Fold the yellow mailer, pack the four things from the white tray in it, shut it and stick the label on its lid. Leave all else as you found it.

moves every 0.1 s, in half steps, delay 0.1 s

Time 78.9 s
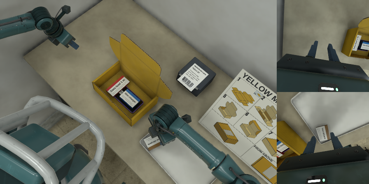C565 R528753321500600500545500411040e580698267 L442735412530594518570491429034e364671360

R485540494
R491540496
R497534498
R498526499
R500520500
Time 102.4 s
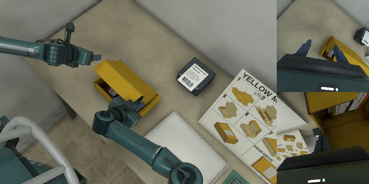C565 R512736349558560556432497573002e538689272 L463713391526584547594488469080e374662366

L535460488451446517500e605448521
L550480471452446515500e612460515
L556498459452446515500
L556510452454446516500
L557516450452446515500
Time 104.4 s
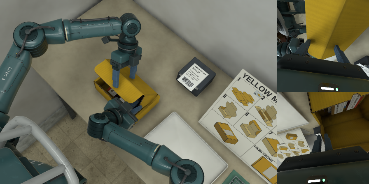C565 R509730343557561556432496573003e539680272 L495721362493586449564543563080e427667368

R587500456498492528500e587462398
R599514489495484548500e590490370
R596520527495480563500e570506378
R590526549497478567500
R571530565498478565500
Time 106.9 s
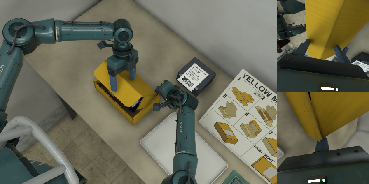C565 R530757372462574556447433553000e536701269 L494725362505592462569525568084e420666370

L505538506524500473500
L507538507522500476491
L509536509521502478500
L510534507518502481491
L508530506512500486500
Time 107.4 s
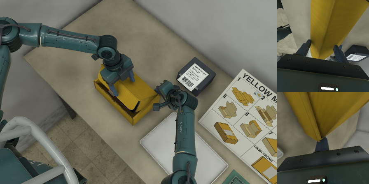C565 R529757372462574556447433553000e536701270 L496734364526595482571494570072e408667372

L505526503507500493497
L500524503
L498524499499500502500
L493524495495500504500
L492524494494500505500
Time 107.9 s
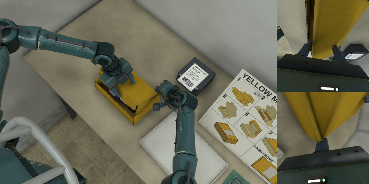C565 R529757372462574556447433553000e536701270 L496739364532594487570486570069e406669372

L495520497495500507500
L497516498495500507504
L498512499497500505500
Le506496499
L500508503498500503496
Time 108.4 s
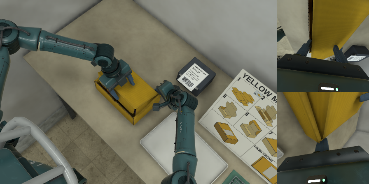C565 R529757372462574556447433553000e536701270 L495741363530594486571488570073e406670372

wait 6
R502502501
hold
hold
R499502502
L498510499498500503511
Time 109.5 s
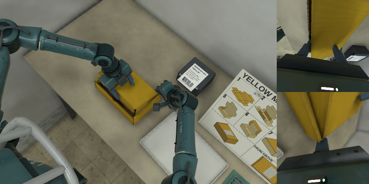C565 R530757372462574556447433553000e536701270 L496741363530594485571488570070e407669372

L496514495495498507500
L494520491493498510519
L490524486490500510500
L487528484490500510509
L489528487490500510500
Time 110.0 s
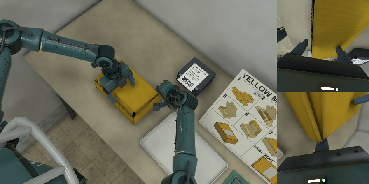C565 R529757372462574556447433553000e536701270 L494745361526595482571494571099e408671372

L493526490491500509500
L493526493
L496524495
L498522499
L498522499
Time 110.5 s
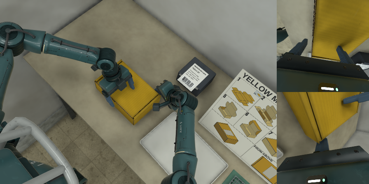C565 R529757372462574556447433553000e536701270 L493748360525595480570497571098e409673372

L497522498495502507500
hold
hold
R513480499500500500535 L493498503494500508460
R522460496499498494500 L486474512494500508460
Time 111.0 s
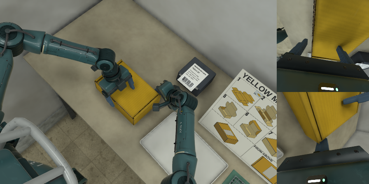C565 R529757372462574556447433553000e536701270 L493748361525595480571496571099e408673372

R529456494500486473500 L472450539494500505460
R523466492500472448500 L457438565496500499460e453480501
R523472492500464434500 L446452587495500497460e444488499
R526472491500464431500 L441472598494500498460e452496498
R529472491499466433500 L439482599494500498460
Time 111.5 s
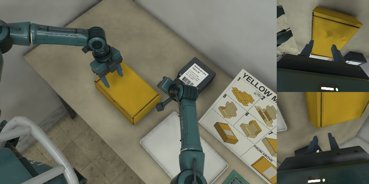C565 R536747371482584550418459539035e541691269 L483737375524594476571500571055e400670373

R527470492499466433500 L442482596495500497460
R525468493499464433500 L451486580497500498460
R525466493499464433500 L466490559498500499467
R525466489500466434500 L484496530
R525468486500466434500 L493500510500500500500
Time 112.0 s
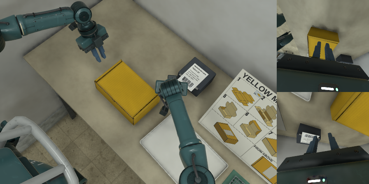C565 R543738369519585550402516509035e543678269 L471733396526593473571500571010e393671372

R523476482500464434500
R521486478499464433500
R517502476499466433500
R515512479500466434500
R514520488500466434500
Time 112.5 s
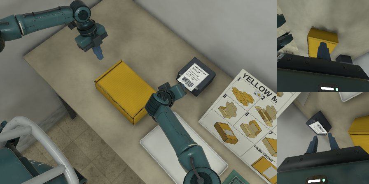C565 R548735363549561562435573479035e545669266 L471733396526593473571500571000e392672372

R515524496501466437500
R514528508499474453500
R515528513500486473500
R509518511499494487500
Re497504505
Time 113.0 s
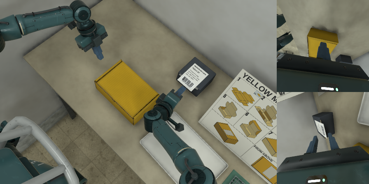C565 R552741364555542572470591470035e544674268 L471733396526593473571500571000e392672372

hold
hold
R514512515
R527520531502500501500
R533526540
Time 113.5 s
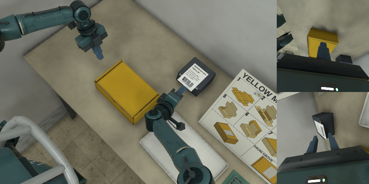C565 R554742366556542572471591470035e543675268 L471733396526593473571500571000e393671372

R531522539502500501487
R526518533
R518514523
R509508511
hold
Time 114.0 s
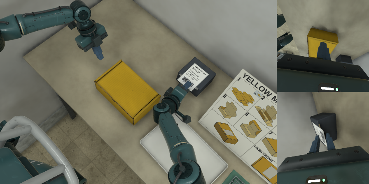C565 R560748374555542572470591470022e538683273 L471733396526593473571500571000e393671372

hold
R500498500500500500478
hold
hold
hold
hold
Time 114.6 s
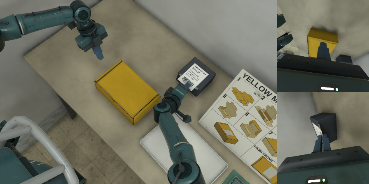C565 R560746374556541572471591471002e539682273 L471733396526593473571500571000e393671372

hold
hold
R498508499e498490503 L502500501
R500498500
R502480501
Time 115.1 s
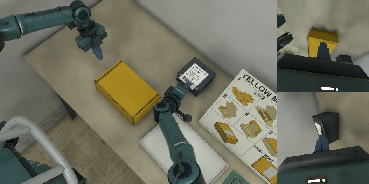C565 R561745375556540573471592472000e538681273 L470734396526593473571500571000e393672372

R503460502
R505450503
R500450503
R495434504
R483420500
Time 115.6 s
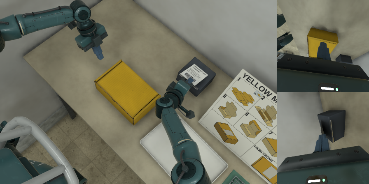C565 R561735375555542572470591470000e540672272 L471733396526593473571500571000e393671372

R457430492e498442496
R431456483e492454501
R415480479e486470510
R411494476498502499500
R407502476
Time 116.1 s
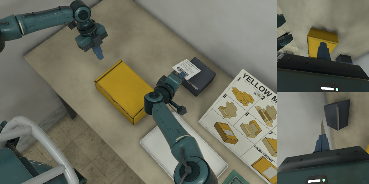C565 R546722372555542572470591470000e538661272 L471733396526593473571500571000e393671372

R406502477
R409504477
R409504477
R409504477e462498529
R407502478e455498532
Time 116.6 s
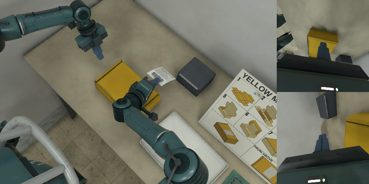C565 R522722366556542572470591470000e531661278 L471733396526593473571500571000e393671372

R407504478
R411512476500502500500
R432520481
R456524489
R481516496
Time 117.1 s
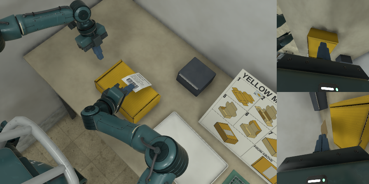C565 R501725361556542571470591471000e522663284 L471733396526593473571500571000e393671372

R494506498
R500500500
hold
R500502500
R498514499
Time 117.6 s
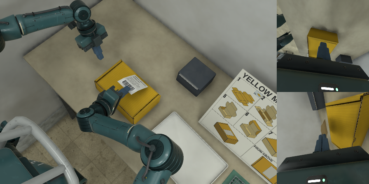C565 R499727360556542571470591471000e521664285 L471733396526593473571500571000e393671372

R498528499
R496536499
R495536497
R493534493
R491532491
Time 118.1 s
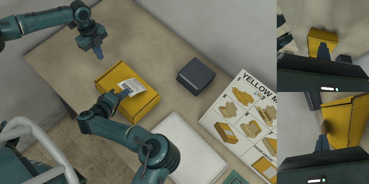C565 R498733360557542571470591471000e519669286 L471733396526593473571500571000e393671372

R491534491
R491534491
R493528493
R495520497500500500514
R498510499500500500510
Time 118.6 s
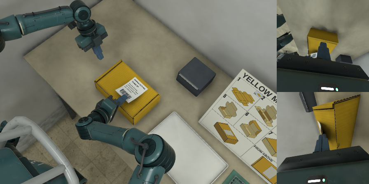C565 R496742357557542571470591471000e517675288 L471733396526593473571500571000e393671372

R498504499
hold
R498498499
R495496494
R489490485
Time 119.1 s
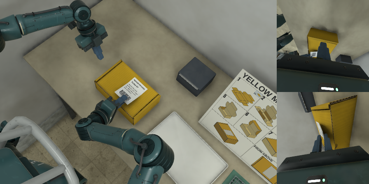C565 R496743357557542571470591471010e517675288 L471733396526593473571500571000e393671372

R481486474
R476480468 L504500498
R474480467 L517502490
R480478466500500500540 L533502482
R508468454 L553504467e535496503
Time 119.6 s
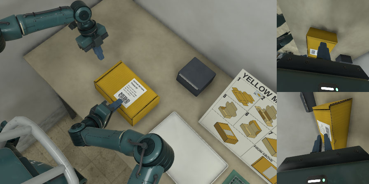C565 R491739351556542571470591470010e517673288 L472734395526593473571500571000e393672372

R540458440 L569504458e548492502
R559452431 L578506452
R561452431 L580506453
R560452432e557444450 L577506454
R556454434 L576506456
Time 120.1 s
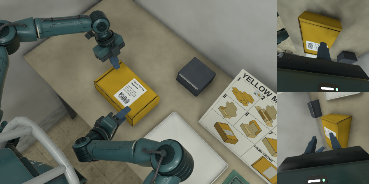C565 R501728334556542571470591470050e531660278 L491735384526593473571501571000e409671372

R548462446 L576512456
R536472459 L569522458
R519486479 L548532470
L525536486e525514496
L507526497e508508499
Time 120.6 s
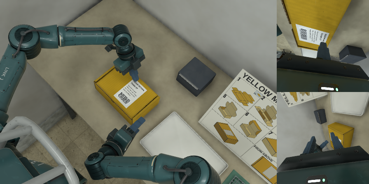C565 R510720323556542571470591470050e538654270 L507739374526593473571501570000e421674370

Le503500500
L500500500
R500498500
L500502497
L499512492
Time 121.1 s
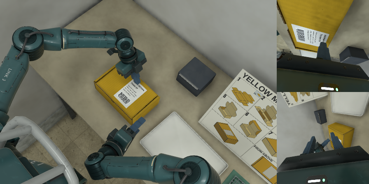C565 R510720324556542571470591470050e538654270 L508743374526593473571501571000e423675370

L496522485
L496530488
L498532496
L500522500
L500514500
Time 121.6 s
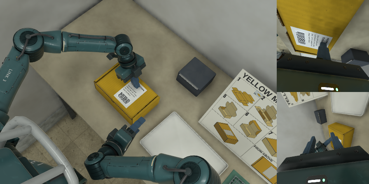C565 R510720323556542571470591471050e538654270 L508747372527593473571500571000e422677370

L493496493
L484478484
R500500500 L472476473
L464492467
L472520473e474500506
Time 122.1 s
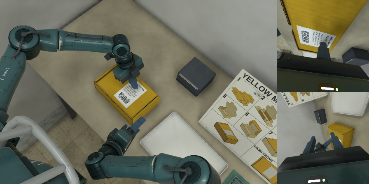C565 R510720323556542571470591471050e538654270 L503744368526593473571500571000e416674372

L486534488e492506501
L496526495
L498512496500502500500
L491494491
L483476483
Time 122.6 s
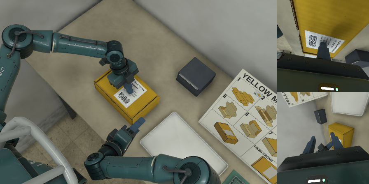C565 R510720323556542571470591471050e538654270 L501747365527593474571499571000e414674372

L472474473
L465494466
L474520474
L486534488
L495526497
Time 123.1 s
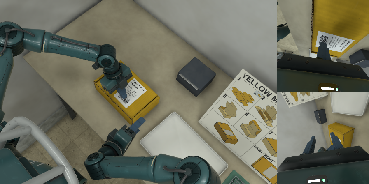C565 R510720323556542571470591470050e538654270 L494746359526593473571500570000e408673373

L498508499
L498490499
L493464503e493478500
L477434518e466466500
L457422536500500500540e447466499
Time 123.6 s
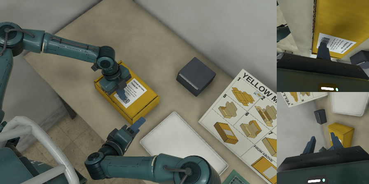C565 R510720324556542571470591470050e538654270 L493743359526593473571500570000e405670373

L435436554500500500540e431480497
L422456565500500500540e423492494
L416470570499500502540e425498491
L416472570499500502534e430498487
L415472572e434500485
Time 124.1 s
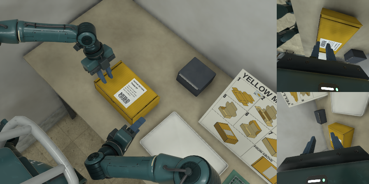C565 R510720324556542571470591470050e538654270 L477730372526593473571500570026e390667371

L417472569e446500486
L431478556
L451484541
L475492521
hold
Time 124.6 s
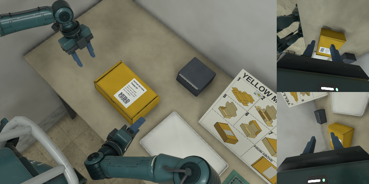C565 R510720324556542571470591470050e538654270 L458724388527593473571500570051e377668368

L500500500
hold
hold
hold
hold
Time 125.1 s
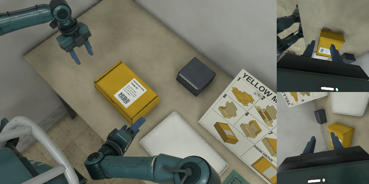C565 R510720324556542571470591470050e538654270 L457724389526593473571500570051e376668368

hold
hold
hold
hold
hold
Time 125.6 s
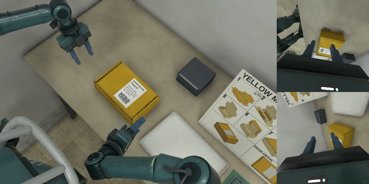C565 R510720324556542571470591470050e538654270 L457724389526593473571500570051e376668368

done
